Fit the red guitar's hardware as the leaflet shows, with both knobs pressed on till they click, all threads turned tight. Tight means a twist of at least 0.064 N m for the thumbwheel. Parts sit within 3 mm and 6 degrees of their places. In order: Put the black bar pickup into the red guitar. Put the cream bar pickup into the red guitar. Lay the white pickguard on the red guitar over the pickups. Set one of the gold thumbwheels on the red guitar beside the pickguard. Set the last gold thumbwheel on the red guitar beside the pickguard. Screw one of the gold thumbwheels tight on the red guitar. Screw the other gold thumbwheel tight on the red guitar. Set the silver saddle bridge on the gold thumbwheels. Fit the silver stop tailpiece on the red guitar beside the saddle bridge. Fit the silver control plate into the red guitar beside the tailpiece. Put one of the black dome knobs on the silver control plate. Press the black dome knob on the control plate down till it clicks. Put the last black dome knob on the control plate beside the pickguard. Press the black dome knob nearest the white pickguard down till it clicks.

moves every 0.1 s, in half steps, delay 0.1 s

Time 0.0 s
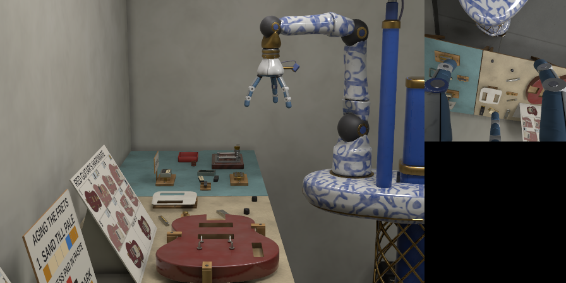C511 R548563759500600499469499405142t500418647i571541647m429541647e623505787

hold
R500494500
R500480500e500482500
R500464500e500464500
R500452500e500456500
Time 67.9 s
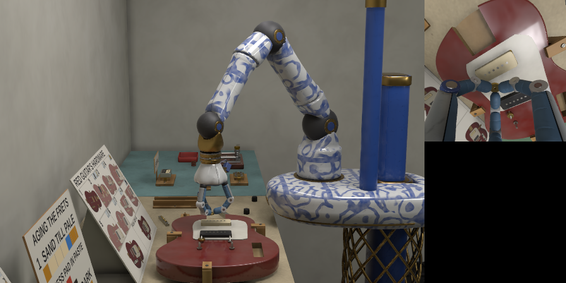C511 R498628653500600500556500417013t500485632i512508632m488507632e539508692

R534502414498408499500
R533502419498412499500e490520472
R529504428497418501500
R526506440499432502500
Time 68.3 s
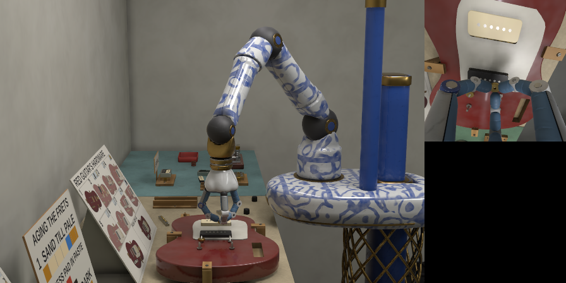C511 R505628635500600500596500471013t500485632i512508632m488507632e537512686

R518508455500448500500i497499498m503497497
R510510471498468499500
R506512487498486499500
R502508497499496502500i497499499m502497498
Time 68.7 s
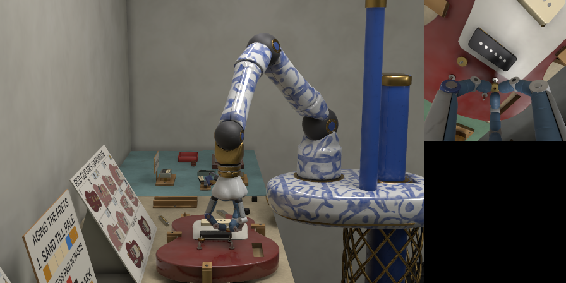C511 R509630624500600500599500511013t500485632i512508632m488507632e535516681

hold
R500500500500500500500
hold
hold
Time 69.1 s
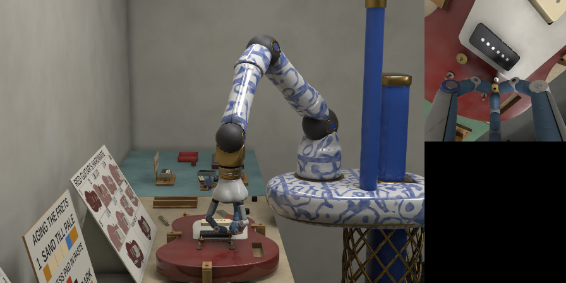C511 R509631624500600500599500513013t500485632i512508632m488507632e534517681

R501502503
R499504504
R499504504
R501502503
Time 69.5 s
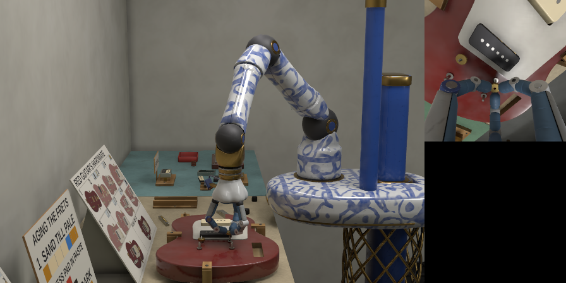C511 R509631624500600500599500513013t500485632i512508632m488507632e534517681

hold
hold
R500502500
R500504500
R500506500
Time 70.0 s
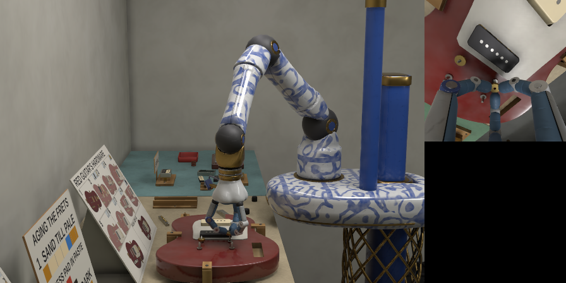C511 R509632624500600500599500513013t500485632i512508632m488507632e534517681

R502508501
R502512501
R500512500
R500510500
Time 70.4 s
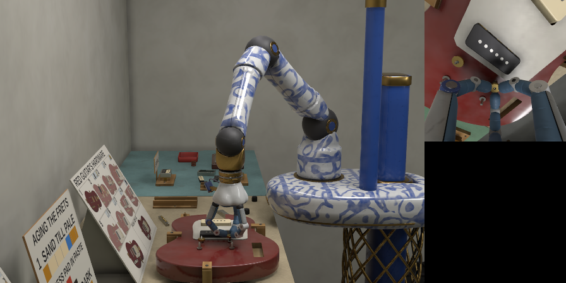C511 R509634624500600500599500513013t500485632i512508632m488506632e534518680

R500506500
hold
hold
hold
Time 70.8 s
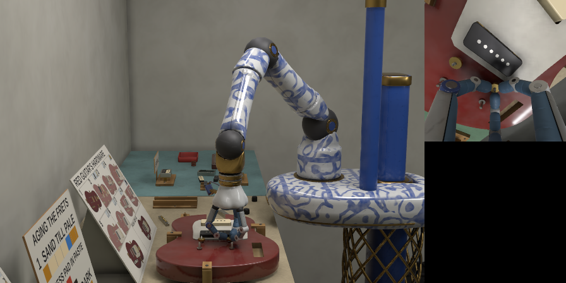C511 R509636624500600500599500513013t500485632i512508632m488506632e533519679

Rt500502499
Rt500501500i499500500m501499500
Rt500499500i501500500m499500500
R500500500t500498500i501501500m499501500
Rt500497500i502501500m498501500
Rt500494500i506503500m494504500
Ri507503500m493504500
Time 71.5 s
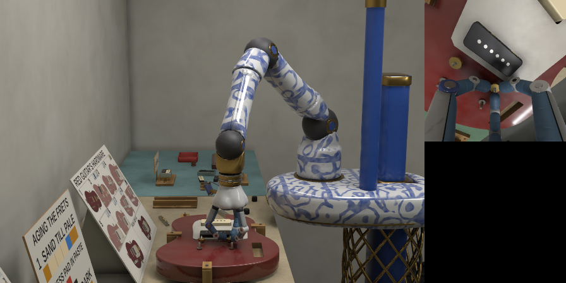C511 R509636624500600500599500513017t500482632i513509632m486507632e533519679

Rt500496500
hold
Rm499501500
hold
R500494500
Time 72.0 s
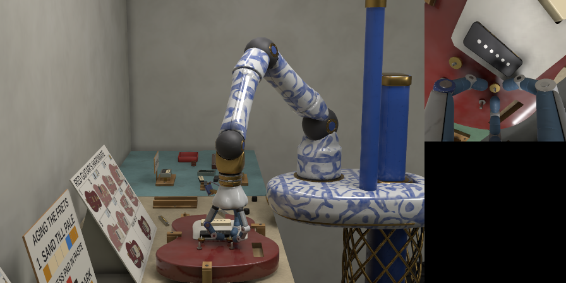C511 R509636624500600500599500513030t500477632i519511632m480511632e533519679

R500486500
R502474501
R501466503
R499468502
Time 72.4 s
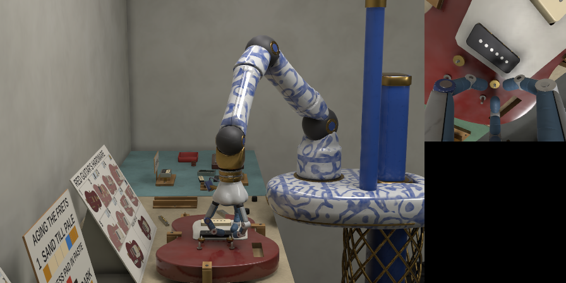C511 R509632624500600500599500513030t500477632i520511632m480511632e534517681

R500476500
hold
R500496500
hold
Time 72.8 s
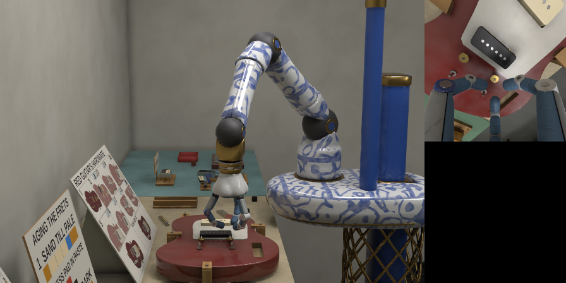C511 R509628624500600500599500513030t500477632i520511632m480511632e535515682

hold
Rt500498502i502501502m498501502
Rt500486511i513507511m487508511
Rt500465516i532518516m469518516
Rt500452512i544525512m456526512
Rt500457503i538522503m462522503
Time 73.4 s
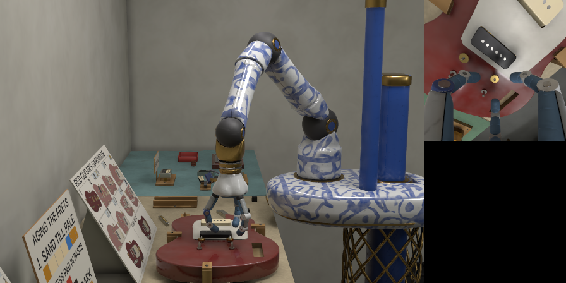C511 R509628624500600500599500513077t500453647i540523647m460523647e535515682

Rt500474498
hold
hold
hold
Rt500507501i494497501m506497501
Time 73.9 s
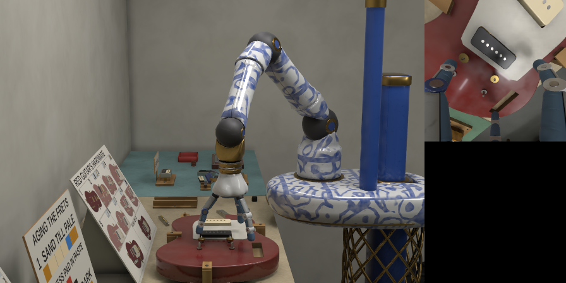C511 R509628624500600500599500513142t500418647i570540647m430540647e535515682

Rt500524506i479488506m521488506
Rt500533507i478487505m522487505
Rt500533504i478487503m522487503
Rt500533500i478487500m522487500
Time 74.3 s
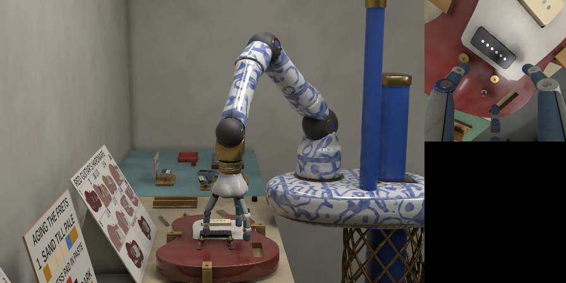C511 R509628624500600500599500513100t500445653i551529652m449530652e535515682

Rt500524498i478487499m522487499
Rt500518496i478488497m522488497
Rt500513494i480489495m520488495
Rt500509495i486492496m514492496
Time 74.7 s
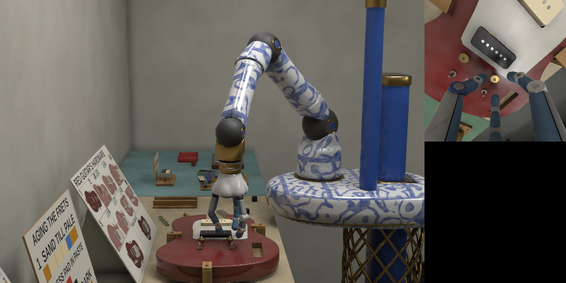C511 R509628624500600500599500513040t500476651i526515650m474515650e535515682

hold
hold
R500500500500486500500t500501500
R500502500500468500500
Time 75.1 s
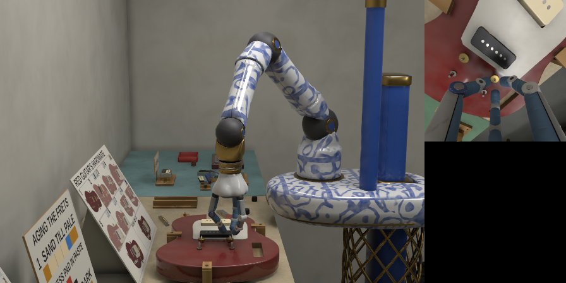C511 R509628624500600500599500514020t500482647i515509647m485509647e535515682

R497506501500442500500
R498508499500418500500
R499508502500406500500
R499510502498404499500
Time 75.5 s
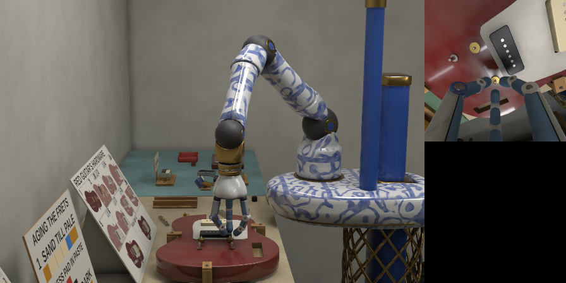C511 R509629624500600500580500559019t500483647i515509647m485509647e532517684

R500512500498412499500
R498512499500428500500e464526522
R498512499499458502500e468526519
R497512501e481516511
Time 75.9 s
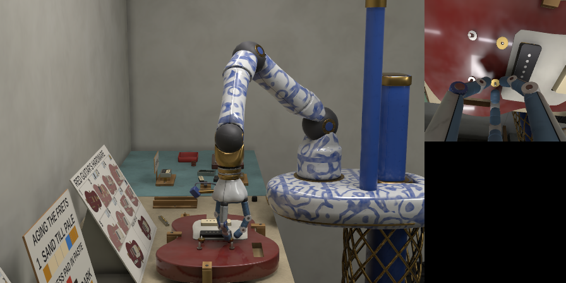C511 R509631624500600500537499593019t500483647i515509647m485509647e525522688

Re491508503
R502502501
hold
hold
R500502500t500503500i497498500m503498500
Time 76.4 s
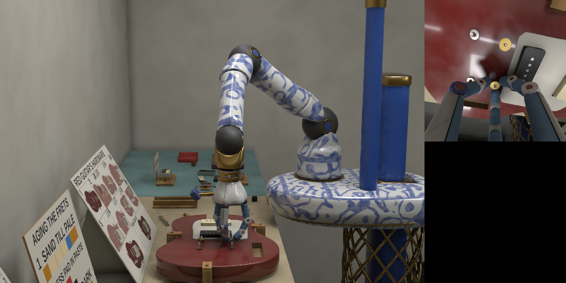C511 R509633624500600500531500595019t500483647i515509647m485509647e522524690

R503502499501500498500t500505500i495497500m505497500
R503502499t500505500i495497500m501500500
R500502500500504500500t500503499i495498498m504498498
R500502500500520500500t500509495i488493492m511494493
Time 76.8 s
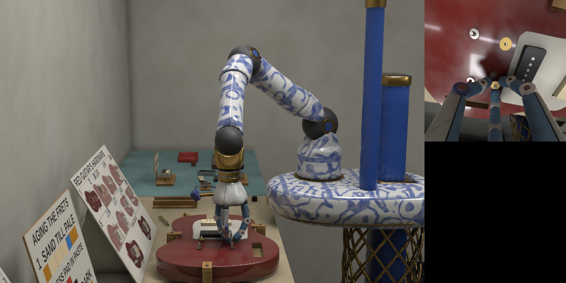C511 R509633624501600500532500595015t500485648i513508648m486508647e522524689

R502502501500542500500t500514492i482489488m518489489
R502502501500574500500t500515491i480489487m519489488
R502502501501602498500i481490489m517489490
R501506498501614498500t500507496i486493492m513493492
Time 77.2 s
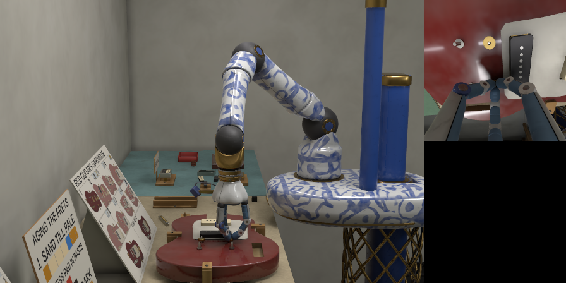C511 R509633625500600500567500575005t500491644i510504645m490505645e524522688

R501506498503620499500t500508495i486493491m514493491
R500506500502620501500t500509495i484492490m515492490
R500506500500620500500t500510495m516492490
R500506500500618500500
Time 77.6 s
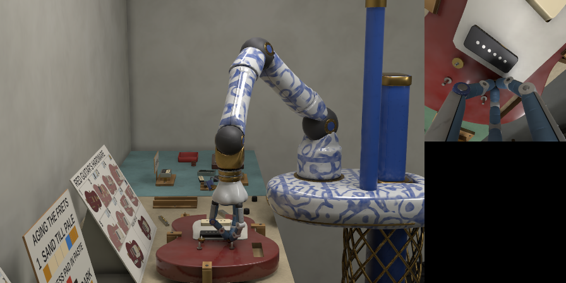C511 R509633624500600500600500508005t500490644i510504645m490505645e530519683

R500506500501620498500
R500508500503620499500
R500508500503618499500
R501508503500618500500e533496472
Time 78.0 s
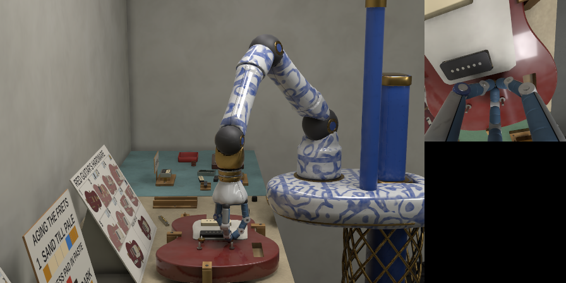C511 R509633624500600500570500428005t500490644i510504645m490505645e536517678

R501508503500618500500
R501508503503618499500
R501508503503618499500
R501508503501620498500
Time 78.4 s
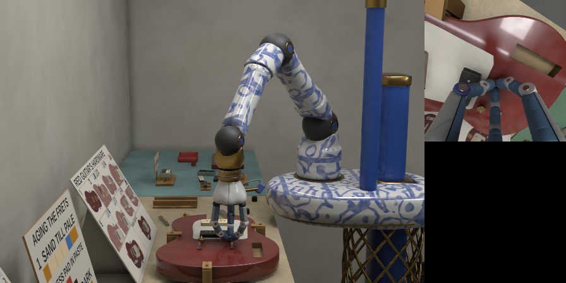C511 R509633624500600500491500400005t500491644i510505645m490505645e543516673

R502508504500620500500
R503508502502618501500
R503508502503618499500
R503508502501620498500
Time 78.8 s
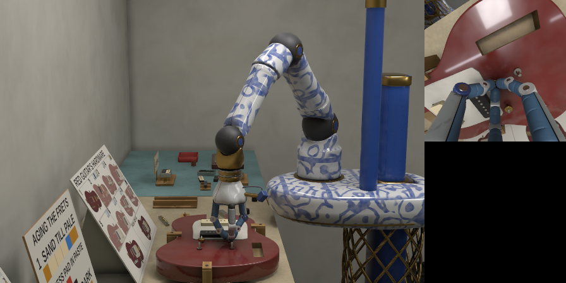C511 R509632624500600500412500453005t500491644i510505645m490506645e549515669

R502508504501618498500
R503508502503620499500
R503508502503618499500
R503508502502618501500e534512470
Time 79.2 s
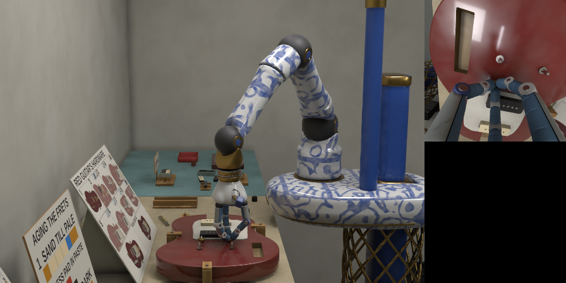C511 R509632624501600500407501537005t500491644i510505645m490506645e555517664

R503508502502620501500e536514468
R503508502502620501500e532516471
R503508502501618498500e529518474
R503508502501616498500
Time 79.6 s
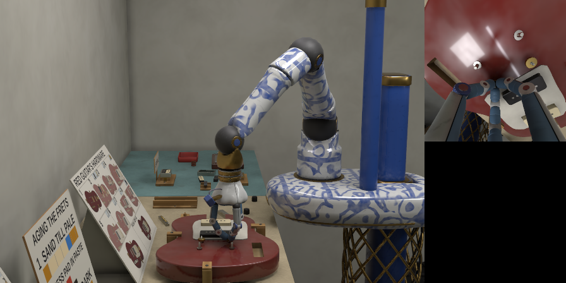C511 R509632624500600500469500595005t500491644i510505645m490506645e562519659

R503508502503618499500
R503508502502618501500
R503508502502616501500
R503508502503600499500
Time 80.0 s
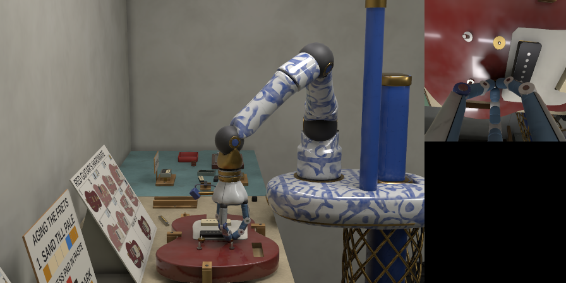C511 R509632624500600499552501586005t500491644i510504645m490505645e568522654

R503508502503578499500
R502508501503544499500
hold
R502508501501504498500
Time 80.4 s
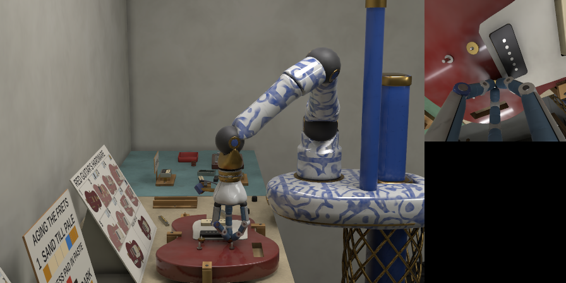C511 R509632624500600500585500553005t500491644i510504645m490505645e572525651

hold
Rt500509495m515492490
Rt500506497i489495493m511494494
R503504502t500498501i498500499m502499499
R503500502t500493502i504504501m496503501
